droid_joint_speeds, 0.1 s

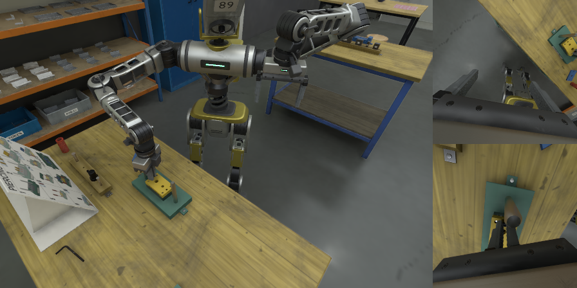R joints 78 40 -90 94 -100 83 -28, 465 -173 73, 0 0 -100, -99 11 0, 8. L joints -22 133 49 108 133 -94 45, 354 237 390, 0 0 -100, 0 -100 0, 110. Torso joints 479. Base. Camera 1007 169 776, -73 -13 -67, -19 98 1

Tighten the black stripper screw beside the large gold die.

[-0.10, 0.00, 0.13, 0.00, -0.07, 0.08, 2.07, 1.00, 0.00, 0.00, 0.00, 0.00, 0.00, 0.00, 0.00, 0.00, 0.000, 0.000, 0.000, 0.00]
